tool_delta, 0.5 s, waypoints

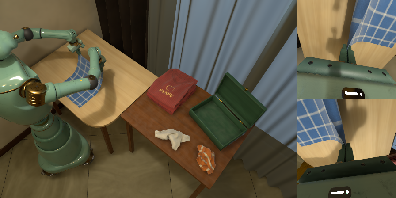R -336 1421 1163, 7 99 9, 65 -12 75, 2. L -531 1422 1333, 7 99 9, -65 11 -75, 2. Base. Camera 1615, 1 84 54, 100 -2 0

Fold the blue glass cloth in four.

R500512502498500500499 L500487502502500500498 B500500500
